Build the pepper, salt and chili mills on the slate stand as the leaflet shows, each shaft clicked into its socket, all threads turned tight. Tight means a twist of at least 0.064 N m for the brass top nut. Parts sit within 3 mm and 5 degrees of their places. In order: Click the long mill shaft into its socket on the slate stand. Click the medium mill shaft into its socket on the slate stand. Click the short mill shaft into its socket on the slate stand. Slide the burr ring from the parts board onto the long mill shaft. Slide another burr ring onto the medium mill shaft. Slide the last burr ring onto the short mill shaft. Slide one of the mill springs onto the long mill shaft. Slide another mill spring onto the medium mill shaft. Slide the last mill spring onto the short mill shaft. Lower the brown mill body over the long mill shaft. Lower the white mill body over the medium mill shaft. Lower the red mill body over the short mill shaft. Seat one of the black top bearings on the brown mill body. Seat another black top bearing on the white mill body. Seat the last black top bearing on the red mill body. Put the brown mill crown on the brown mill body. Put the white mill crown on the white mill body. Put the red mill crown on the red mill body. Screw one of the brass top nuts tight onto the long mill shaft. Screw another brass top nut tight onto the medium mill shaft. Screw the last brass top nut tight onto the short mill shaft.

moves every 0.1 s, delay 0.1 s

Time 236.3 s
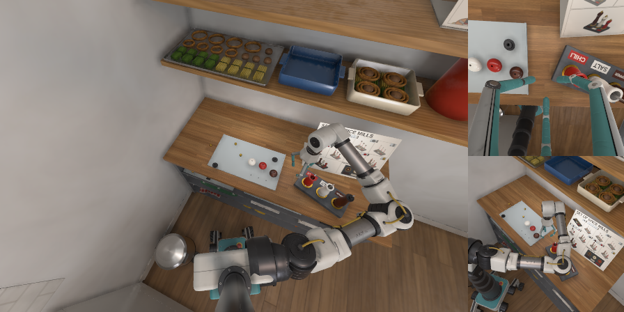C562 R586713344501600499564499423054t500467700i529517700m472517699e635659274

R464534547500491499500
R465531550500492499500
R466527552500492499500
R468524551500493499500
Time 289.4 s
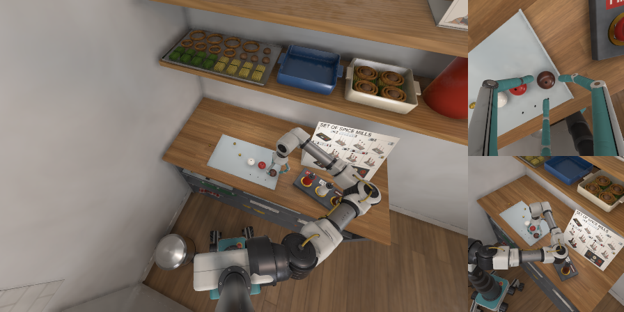C562 R558736354500600500510500400062t500463699i533519699m467519699e625669295

R499526499
R499515499
hold
R499501499
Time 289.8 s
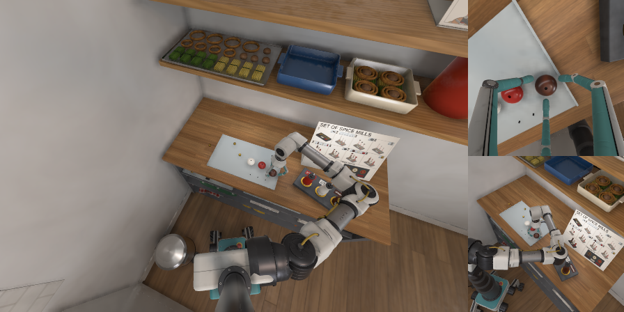C562 R558745354500600500510500400062t500463699i533519699m467519699e624671294

hold
R499499499
hold
Rt500505500i496498500m504498500
hold
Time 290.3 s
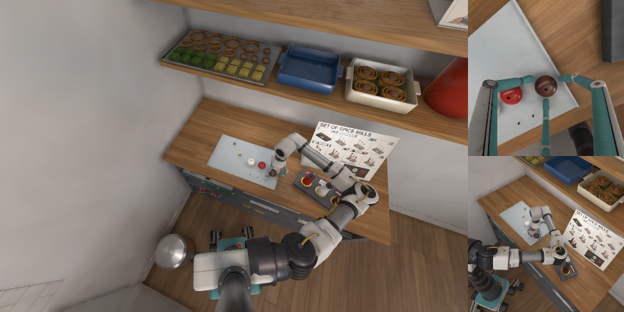C562 R558746354500600500510500400062t500463699i533519699m467519699e624672294

Rt500505500i496498500m504498500
Rt500505500i496498500m504497500
Rt500505500i496498500m504497500
Rt500505500i496498500m504497500
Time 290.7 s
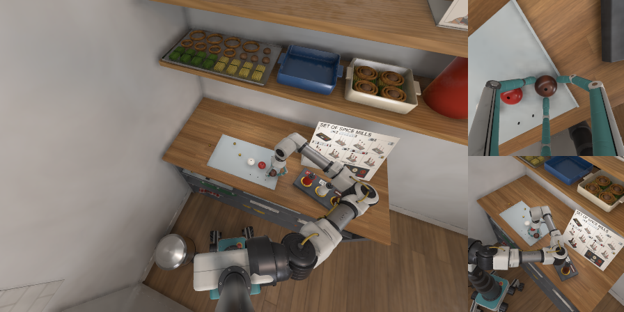C562 R558746354500600500510500400051t500469699i528516699m472516699e624672294

Rt500501500i498499500m502499500
Rt500506499i492495498m508495498
Rt500511497i485491496m515491496
Rt500514496i482489494m518490494
hold
Rm517490495
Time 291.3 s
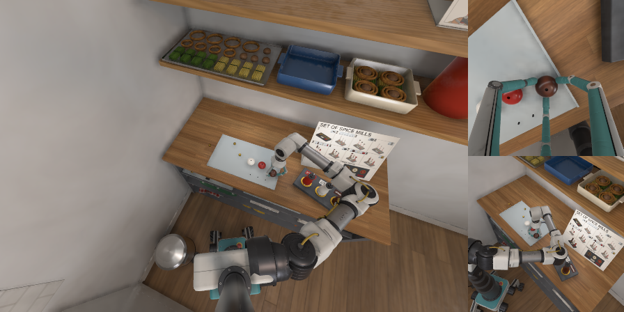C562 R558746354500600500510500400045t500473699i525515699m475515699e624672294

hold
hold
R499487499
R500475498
R502465496
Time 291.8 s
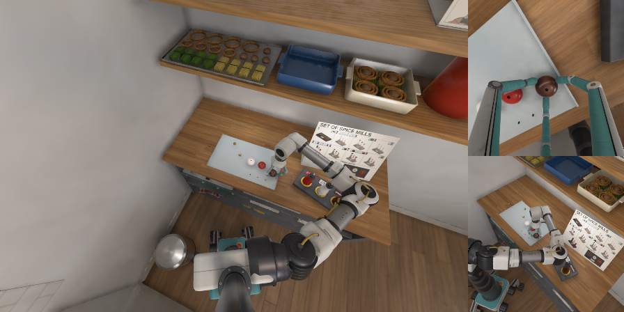C562 R558745354500600500510500400045t500473699i525515699m475515699e624671294

R508463492
R519463484
R530462477
R540463469
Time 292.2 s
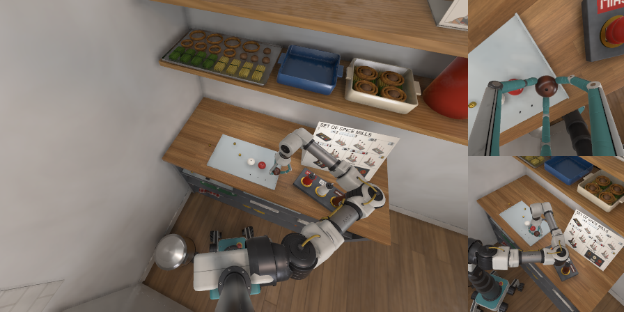C562 R562732351500600501510501400045t500473699i525515699m475515699e627667292

R545465466
R547467464
R547468464
R547468464
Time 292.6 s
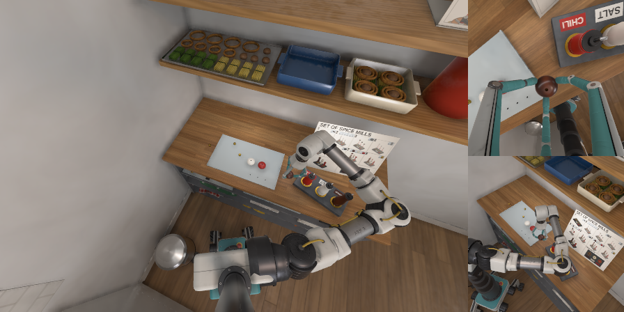C562 R577721340500600501510501400045t500473699i525515699m475515699e635660276

R547468465
R548467467
R548467468e507483443
R549467469
